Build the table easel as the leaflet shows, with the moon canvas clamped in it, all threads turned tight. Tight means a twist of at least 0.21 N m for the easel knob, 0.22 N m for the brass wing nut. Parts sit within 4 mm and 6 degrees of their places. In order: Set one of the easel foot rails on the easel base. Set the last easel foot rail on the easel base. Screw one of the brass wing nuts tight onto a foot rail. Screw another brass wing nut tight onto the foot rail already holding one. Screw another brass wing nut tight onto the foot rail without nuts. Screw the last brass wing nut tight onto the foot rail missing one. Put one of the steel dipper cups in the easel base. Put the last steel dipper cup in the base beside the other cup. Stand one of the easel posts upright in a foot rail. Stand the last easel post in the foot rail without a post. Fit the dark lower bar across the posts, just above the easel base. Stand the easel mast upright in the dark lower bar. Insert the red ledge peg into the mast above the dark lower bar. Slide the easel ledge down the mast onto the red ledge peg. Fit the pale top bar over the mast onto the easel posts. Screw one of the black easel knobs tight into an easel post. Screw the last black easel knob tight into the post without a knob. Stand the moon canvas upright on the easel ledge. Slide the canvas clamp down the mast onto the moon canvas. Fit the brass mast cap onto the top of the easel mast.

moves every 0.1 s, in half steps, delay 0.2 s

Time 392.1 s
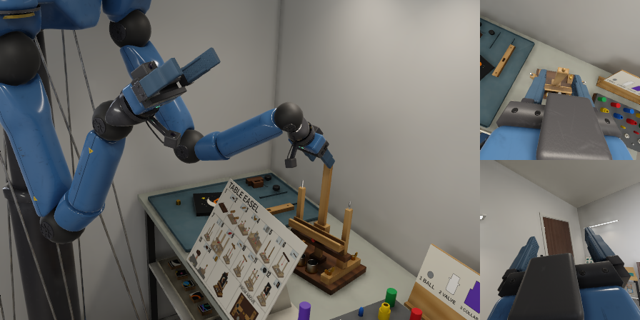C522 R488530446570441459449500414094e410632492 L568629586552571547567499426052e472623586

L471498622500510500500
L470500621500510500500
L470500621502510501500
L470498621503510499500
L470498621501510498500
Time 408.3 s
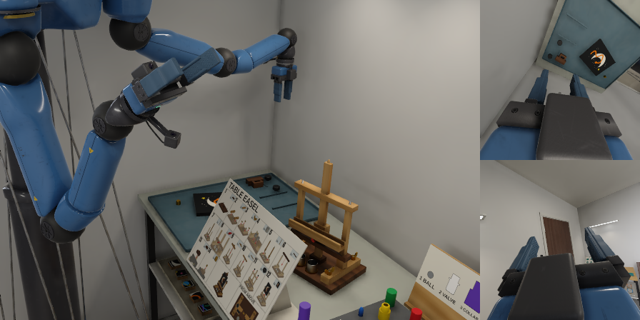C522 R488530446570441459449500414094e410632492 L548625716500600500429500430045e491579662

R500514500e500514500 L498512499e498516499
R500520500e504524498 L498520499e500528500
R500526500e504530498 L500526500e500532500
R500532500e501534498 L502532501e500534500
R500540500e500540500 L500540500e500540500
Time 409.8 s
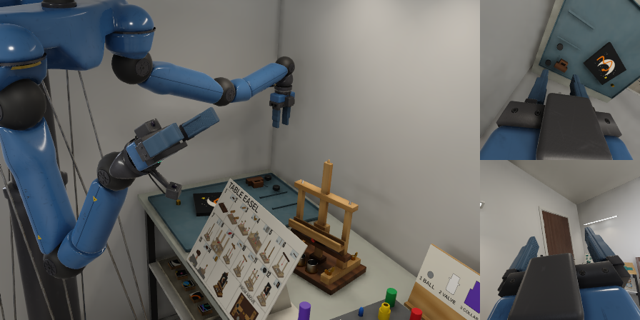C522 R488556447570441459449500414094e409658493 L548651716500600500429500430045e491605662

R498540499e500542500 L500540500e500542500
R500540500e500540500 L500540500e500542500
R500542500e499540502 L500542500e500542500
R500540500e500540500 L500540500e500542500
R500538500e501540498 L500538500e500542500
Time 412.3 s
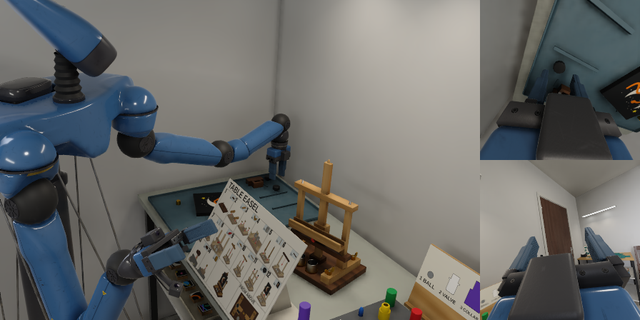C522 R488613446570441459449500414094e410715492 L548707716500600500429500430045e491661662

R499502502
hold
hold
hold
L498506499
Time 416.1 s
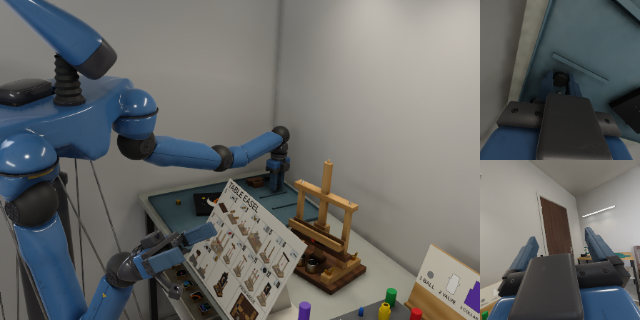C522 R488614447570441459449500414094e410716492 L549719716500600501428501430028e490664661

L500476500
L500488500
hold
hold
hold
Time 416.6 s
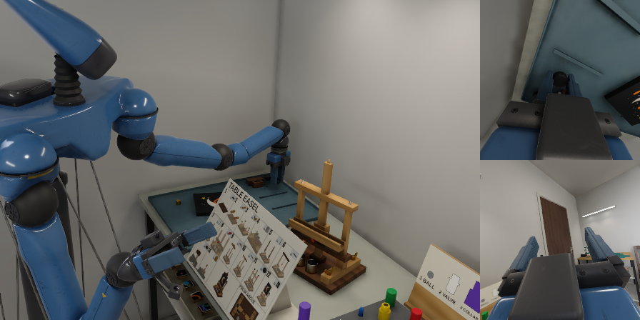C522 R488614446570441459449500414094e410716492 L549713716500600501428501430028e491663662

R500496500 L500496500
R500488500e501490498 L500488500e499488502
R500478500e499478502 L500476500e499476502
R498466499e497466501 L497466501e499464502
R498458499e501458498 L497456501e499458502
R498448499e508456495 L498448499e500456500
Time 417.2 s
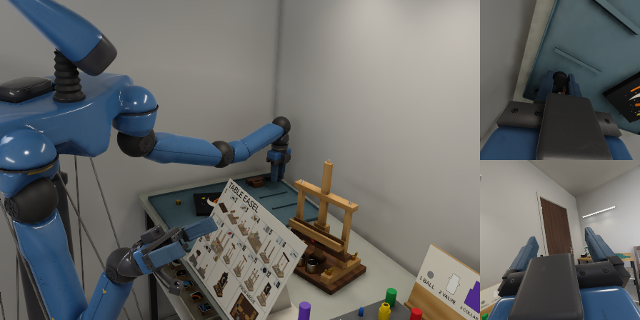C522 R488610447570441459449500414094e411713492 L549709716500600501428501430028e491661662

R500450500e508456495 L500450500e500456500
R500454500e504458498 L500454500e502456501
R500458500e501460498 L500456500e500458500
R499460502e499460502 L500460500e500460500
R497460501e499460502 L500462500e500460500
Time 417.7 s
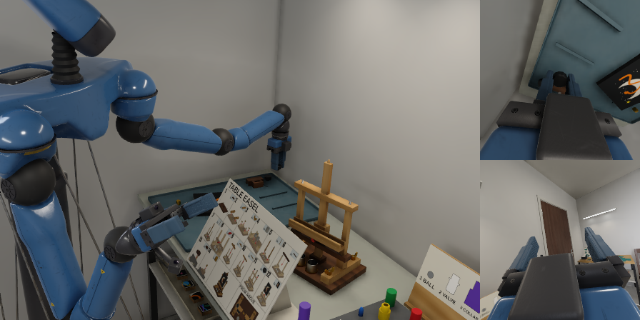C522 R488597446570441459449500414094e412701491 L549695716500600501428500430028e491649662

R498460499e500460500 L498460499e500460500
R501462498e497460501 L498460499e500460500
R500458500e500458500 L500458500e500458500
R500458500e500460500 L500458500e500458500
R500458500e500460500 L500458500e500458500
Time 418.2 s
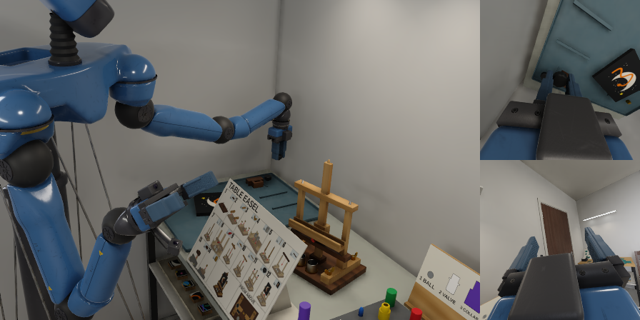C522 R488587446570441459449500414094e412690491 L549685716500600501428501430028e491638662

R500460500e499460502 L500460500e500458500
R497460501e499460502 L500460500e500458500
R498460499e499460502 L500460500e500460500
R500464500e496460502 L498462499e500460500
R500472500e488464507 L498470499e498462499
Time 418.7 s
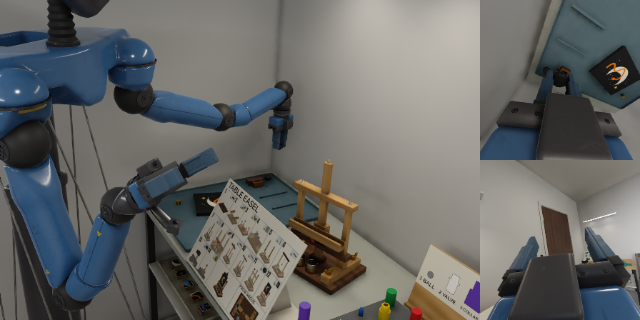C522 R488574447570441459449500414094e412678491 L549673716500600501428501430028e491626662

R500482500e490476505 L500482500e500474500
hold
hold
R500498500
hold
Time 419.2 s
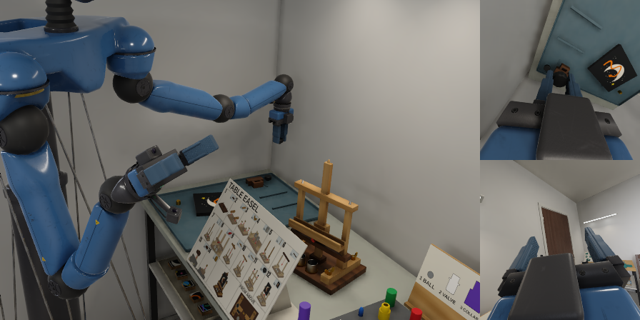C522 R488569446570441459449500414094e410671492 L549668716500600501428501430028e491618662

hold
L504496486500498500500
L515494469500494500500
L528492442500488500500
L540486419500484500500
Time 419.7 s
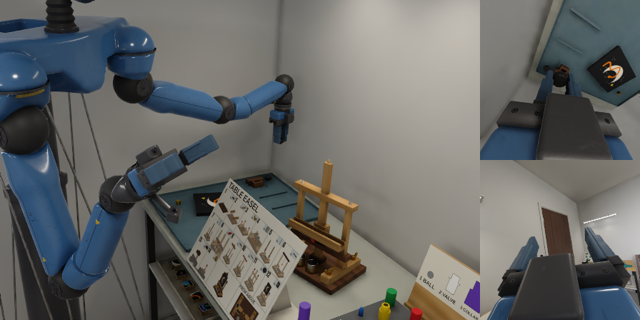C522 R488569447570441459449500414094e410671492 L550668714500600501429501430028e491619661

L549486401500482500500
L555484393499480497500
L555484388500478496500
L554484390500478496500
L556484391500478496500
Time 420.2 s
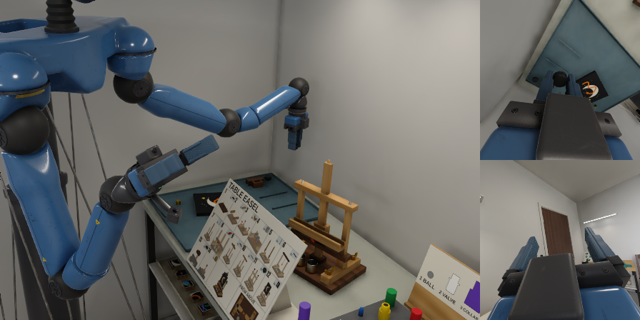C522 R488569446570441459449500414094e410671492 L562664689502600501442502419028e496627649

L556484391499478494500
L555484388498478496500
L554482387499480497500
L547482387498480496500
L539484385496478495500
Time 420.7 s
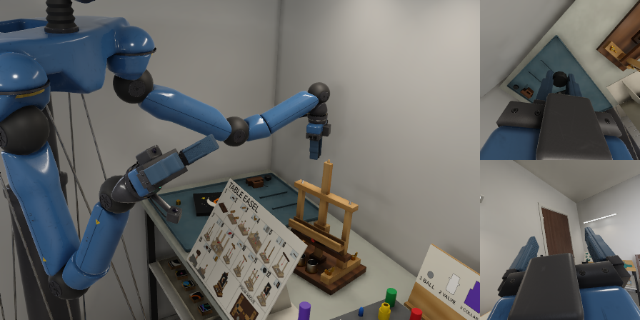C522 R488569447570441459449500414094e410671492 L578660659505600502460504408028e503628633

L531484382497478493500
L523482379498478492500
L520482377495478492500
L518484376496478495500
L515484377496480502500
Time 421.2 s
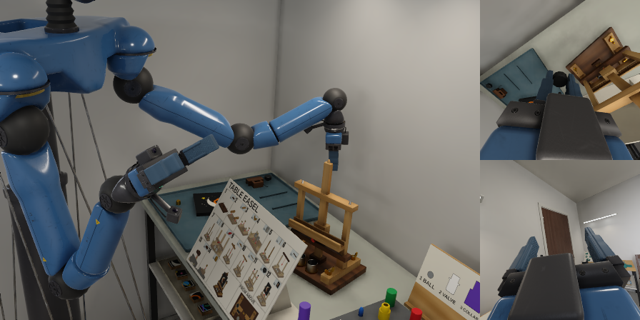C522 R488569446570441459449500414094e410671492 L587655626510599502481504402028e508628617

L514484378496480507500
L514484378495478511500
L514484378497478512500
L513482387498480511500
L509486401500482507500
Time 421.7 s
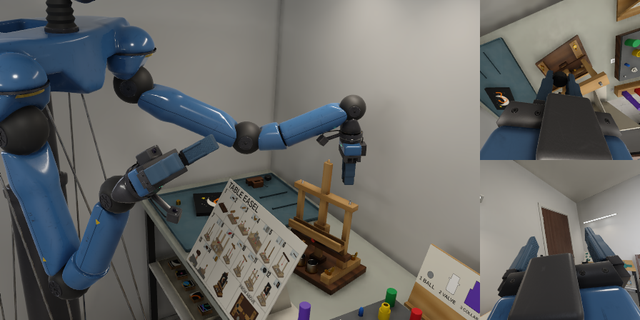C522 R488569446570441459449500414094e410671492 L591651591505600500501500400028e512620599

L506496428501488503500
L505506456500492500500
L505512482498496499500
L502514497
L501510503
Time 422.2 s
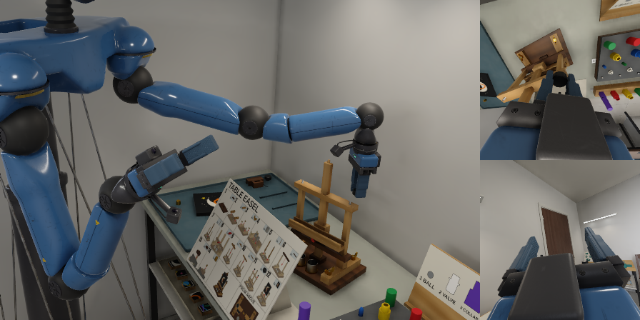C522 R488569446570441459449500414094e410671492 L593650571500600501514501401028e516604587

hold
hold
hold
hold
hold
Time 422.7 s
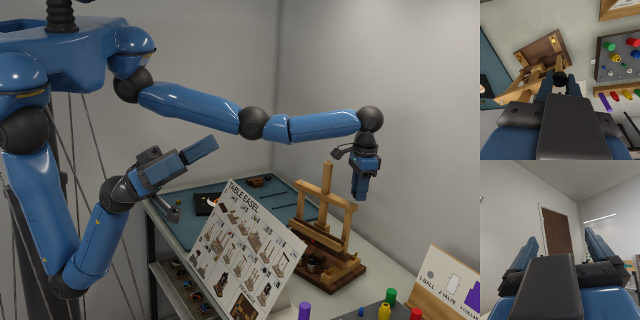C522 R488569446570441459449500414094e410671492 L594652571500600500514500401028e516604587

hold
L497500501
L494500498
L489500498
L489498498
L489498498
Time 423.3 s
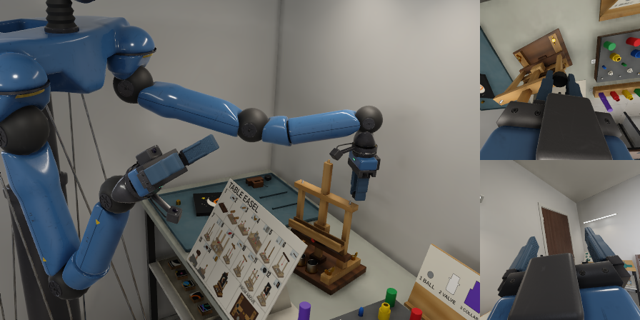C522 R488569446570441459449500414094e410671492 L593652570500600500514500401028e516606586

L488500500
L491500499
L491500499
L489500498
L489500498
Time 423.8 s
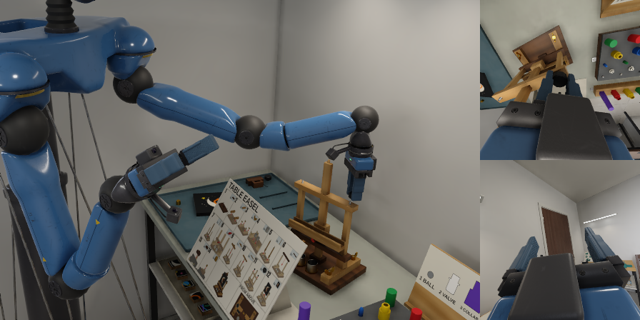C522 R488569446570441459449500414094e410671492 L590652570500600500514500401028e514611586

L491502499
L496506500
L500506500
L500508500
L500508500
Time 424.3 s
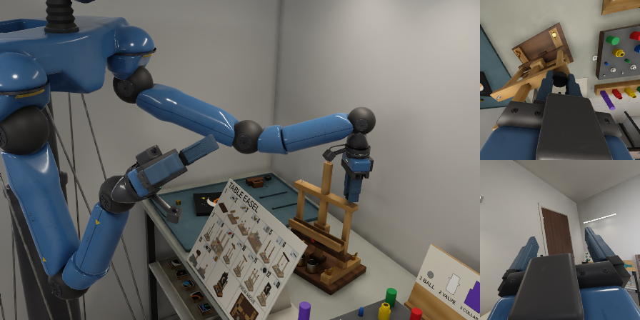C522 R488569446570441459449500414094e410671492 L588653570500600500514500401028e513615586

L500508500
L499506502
L499504502
hold
L500504500
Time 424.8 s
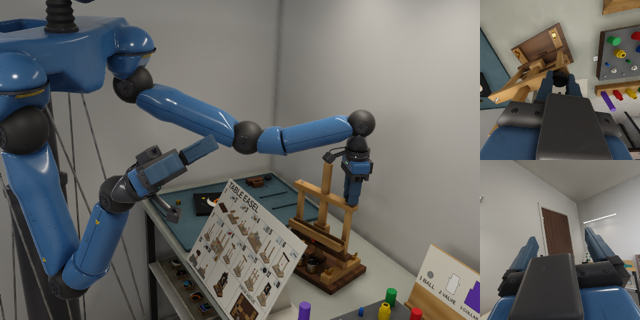C522 R488569446570441459449500414094e410671492 L588655570500600500514500401028e513615586

hold
L500504500500524500500
L500504500500568500500
L500502500500598500500
L500502500500606500500
L500502500500608500500
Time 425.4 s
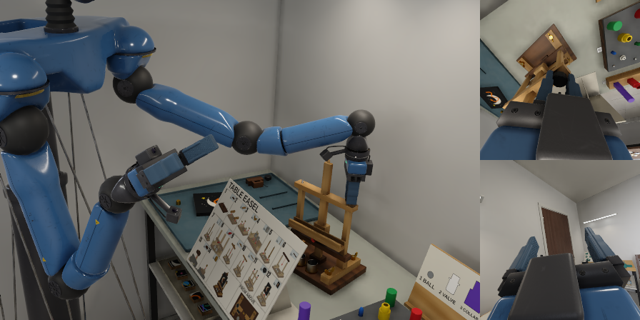C522 R488569446570441459449500414094e410671492 L588655570500600500490500400028e512616586

L500502500500608500500
L500502500500608500500
L500502500500608500500
L500502500500608500500
L500502500500608500500
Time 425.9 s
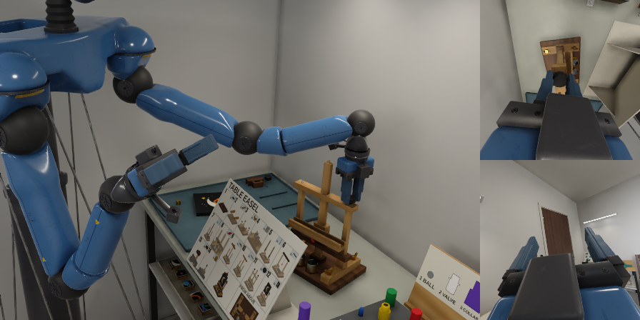C522 R488569446570441459449500414094e410671492 L589655570500600500410500457028e512616586

L500502500500608500500
L499502502500608500500
L499502502500606500500
L500502500500606500500
L500502500500608500500
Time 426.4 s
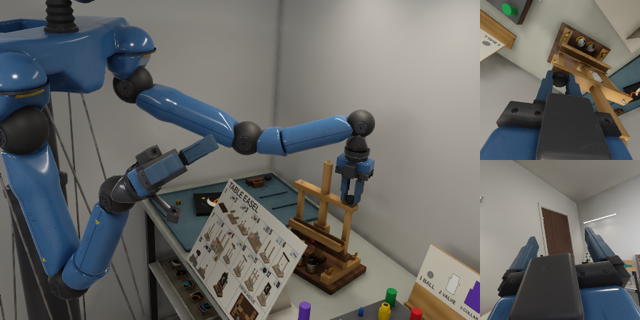C522 R488569446570441459449500414094e410671492 L588655570500600500416500555028e512616586

L500502500500608500500
L500502500500584500500
L500502500500540500500
hold
hold
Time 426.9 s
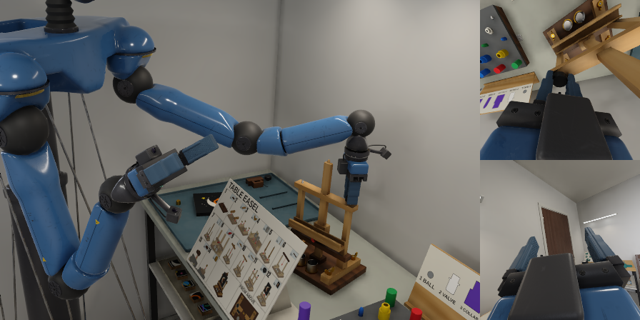C522 R488569446570441459449500414094e410671492 L588655570500600500496500600028e512616586

L500502500500500500511
hold
hold
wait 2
L500498500500498500500
L500498500500490500500
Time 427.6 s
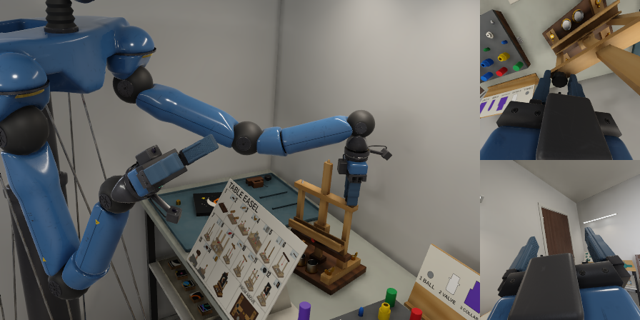C522 R488569446570441459449500414094e410671492 L588655570500600500501500600036e512616586

L499498502500454500500
L499498502500414500500
L500498500500396500500
L500498500500394500500
L500498500500392500500
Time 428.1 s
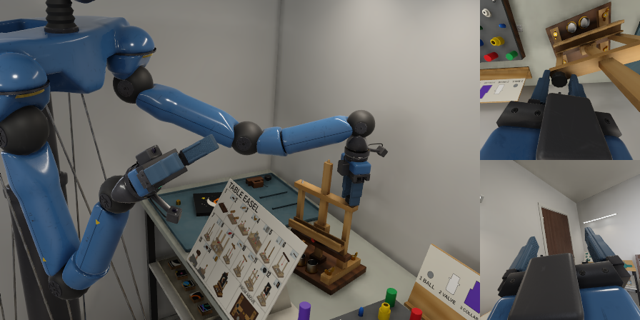C522 R488569446570441459449500414094e410671492 L588655570500600500467500594039e512616586

L498498499500392500500
L498498499500392500500
L500498500500392500500
L500498500500392500500
L500500500500392500500
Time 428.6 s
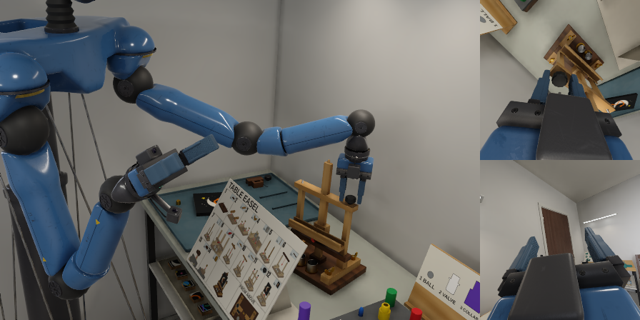C522 R488569446570441459449500414094e410671492 L588655570500600500402500520039e512616586

L499500502500394500500
L499500502500394500500
L500498500500392500500
L500500500500392500500
L500500500500392500500
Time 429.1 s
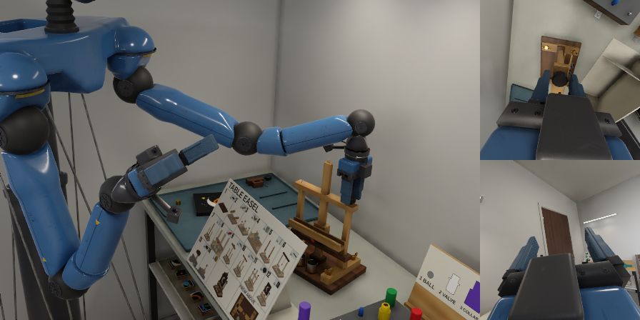C522 R488569446570441459449500414094e410671492 L589655570501600500432500427039e512616586

L500500500500392500500
L500498500500392500500
L498498499500392500500
L497498501500392500500
L499500502500394500500
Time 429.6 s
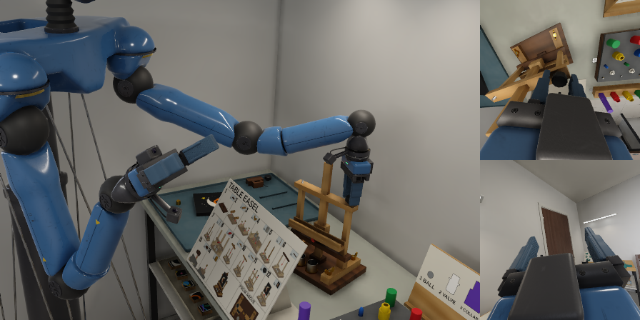C522 R488569446570441459449500414094e410671492 L589655570500600500518500402039e513615586

L500500500500394500500
L500498500500392500500
L500498500500392500500
L500500500500392500500
L500500500501392498500
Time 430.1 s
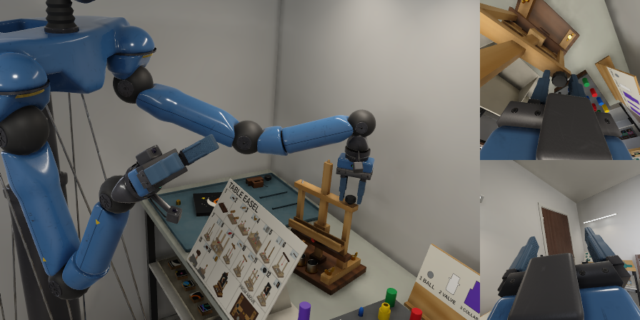C522 R488569446570441459449500414094e410671492 L588655570500600500593500464039e513615586

L500498500501392498500
L498498499500392500500
L499500502500400500500
L499500502500438500500
hold
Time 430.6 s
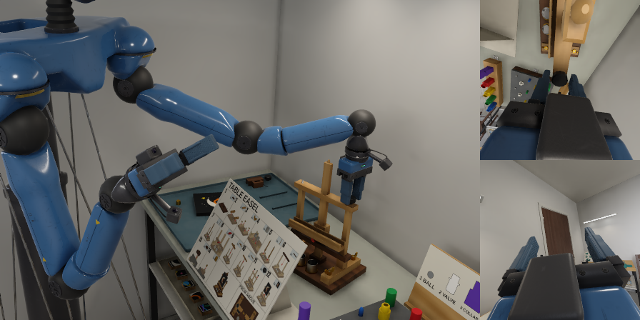C522 R488569446570441459449500414094e410671492 L589655570500600500572500570039e513615586

hold
L500500500500500500500
hold
L500498500500500500461
hold
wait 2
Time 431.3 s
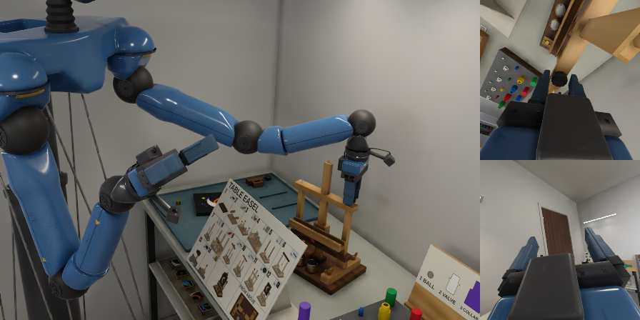C522 R488569446570441459449500414094e410671492 L589655570500600500550500587039e513615586

hold
hold
L500500500500508500500
L500500500500546500500
L498500499500586500500
L500500500500604500500
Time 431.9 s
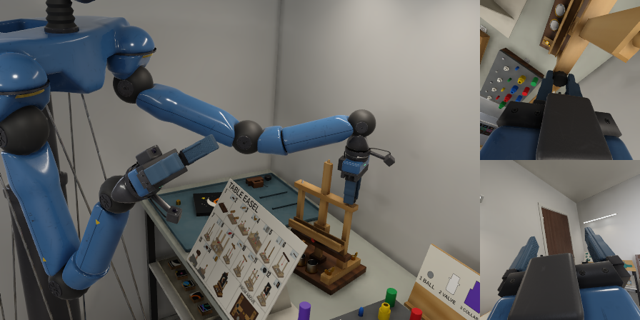C522 R488569446570441459449500414094e410671492 L589655570500600500552500585028e513615586

L500500500500608500500
L499500502500608500500
L499500502500608500500
L500500500499608502500
L500500500499608502500
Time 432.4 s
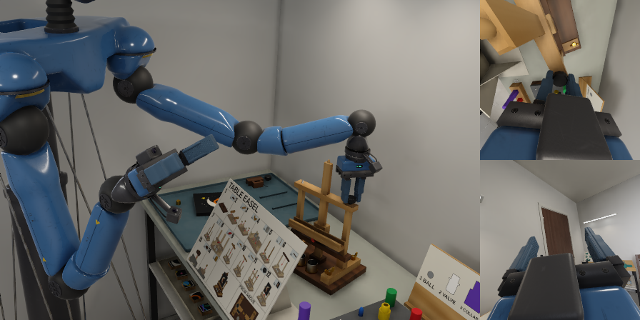C522 R488569446570441459449500414094e410671492 L588655570500600500600500509028e513615586

L500500500500608500500
L497500501500608500500
L497500501500608500500
L500500500500606500500
L500500500499606502500
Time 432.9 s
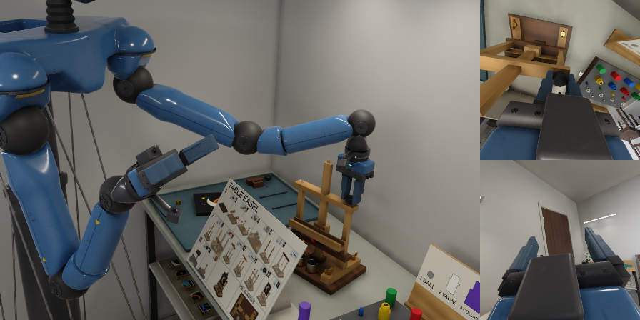C522 R488569446570441459449500414094e410671492 L588655570500600500559500419028e512616586

L500500500500608500500
L500500500500608500500
L500500500500608500500
L500500500500608500500
L500500500500608500500
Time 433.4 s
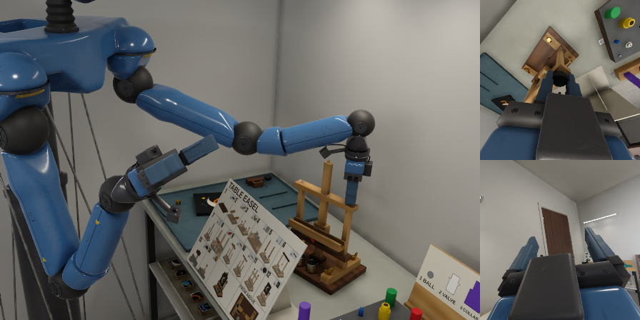C522 R488569446570441459449500414094e410671492 L589655570500600500462500408028e512616586

L500500500500608500500
L499500502500608500500
L499500502500608500500
L500500500500608500500
L500500500500608500500
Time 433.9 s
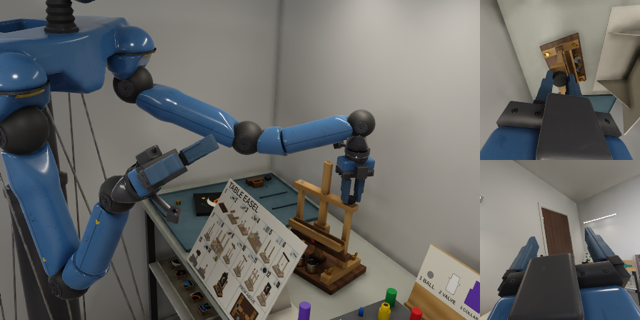C522 R488569446570441459449500414094e410671492 L589655570500600500401500486028e512616586

L500500500500608500500
L500500500500608500500
L500500500500608500500
L500500500500608500500
L500500500500600500500
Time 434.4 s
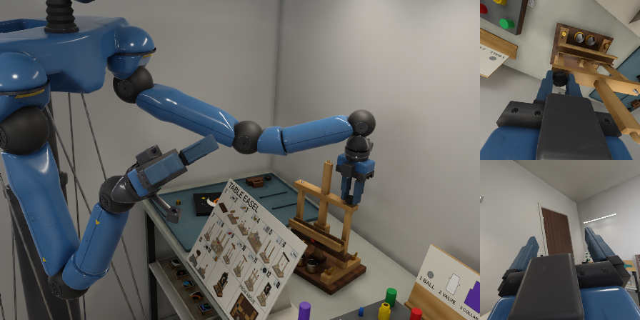C522 R488569446570441459449500414094e410671492 L589655570500600500437500577028e513615586

L500500500500562500500
L500500500500522500500
hold
hold
L499500502500500500511
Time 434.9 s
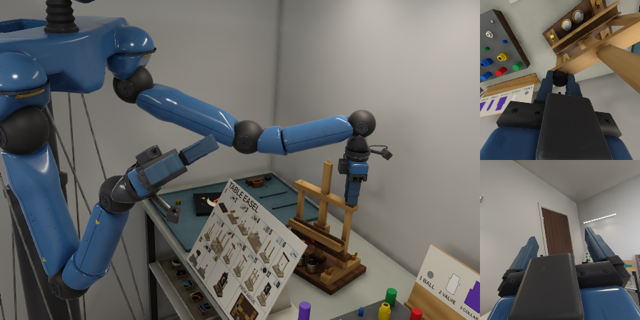C522 R488569446570441459449500414094e410671492 L589655570500600500500500600028e513615586

hold
hold
hold
hold
hold
L498498499500492500500
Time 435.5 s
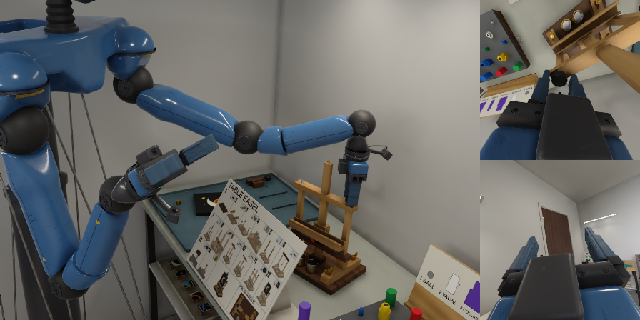C522 R488569446570441459449500414094e410671492 L589655570500600500501500600039e513615586

L498498499500454500500
L500500500500414500500
L500500500500396500500
L500498500501392498500
L500498500501392498500
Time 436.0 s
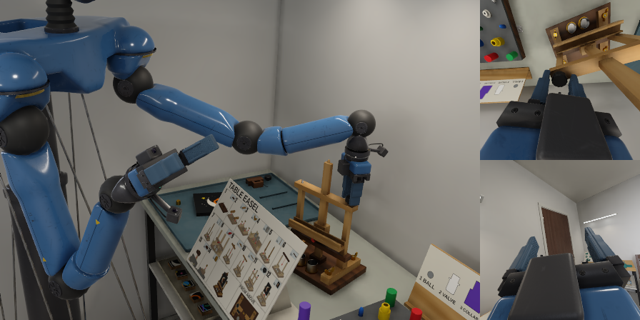C522 R488569446570441459449500414094e410671492 L588655570500600500467500594039e513615586

L500500500500392500500
L500500500500392500500
L500498500500392500500
L498498499500392500500
L499500502500392500500
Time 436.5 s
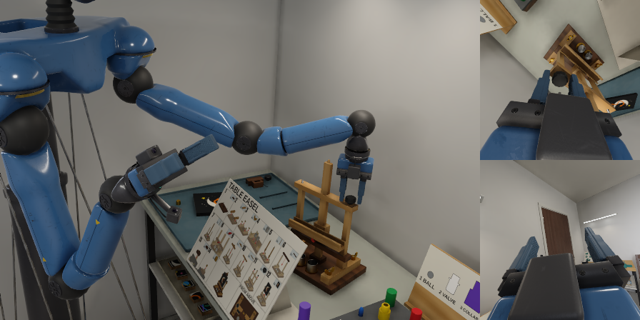C522 R488569446570441459449500414094e410671492 L589655570500600500402500520039e513616586

L499500502500394500500
L500500500500394500500
L500500500500392500500
L500498500500392500500
L500498500500392500500
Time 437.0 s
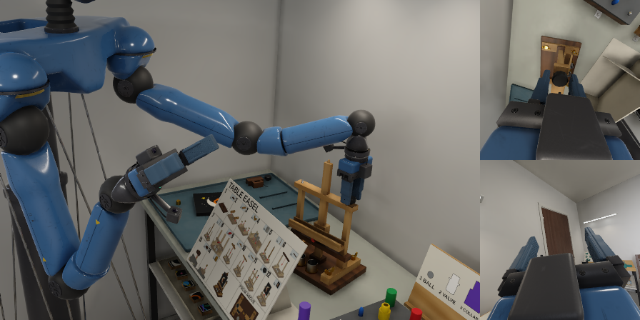C522 R488569446570441459449500414094e410671492 L589655570500600500432500427039e512616586

L497500501500392500500
L497500501500392500500
L500500500500392500500
L500498500500394500500
L500498500500394500500
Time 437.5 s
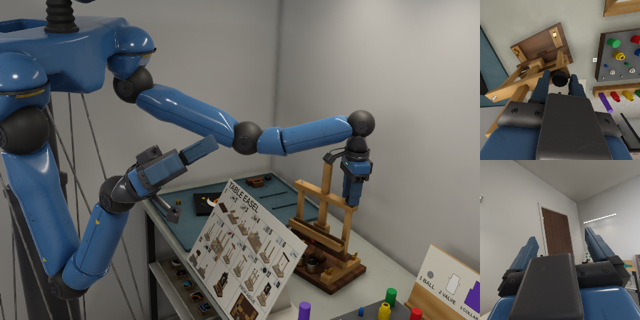C522 R488569446570441459449500414094e410671492 L588655570500600500528500404039e512616586

L500500500500392500500
L500500500500392500500
L500498500500392500500
L500498500501392498500
L499500502501392498500
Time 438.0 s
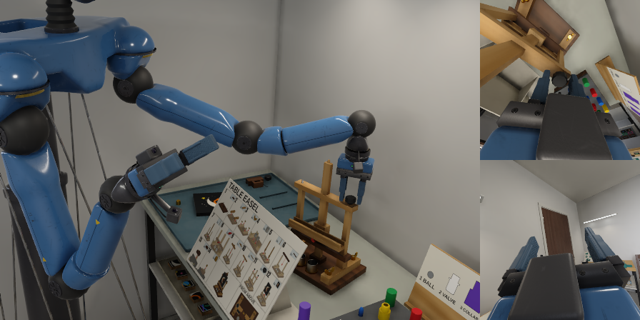C522 R488569446570441459449500414094e410671492 L589655570500600500593500464039e513615586

L497500501500392500500
L500498500500392500500
L500498500500400500500
L500500500500438500500
hold
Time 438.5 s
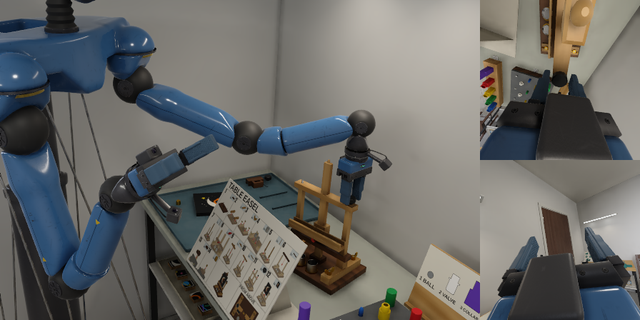C522 R488569446570441459449500414094e410671492 L589655570500600500572500570039e513615586

L500500500500498500500
hold
L498498499500500500461
hold
hold
hold
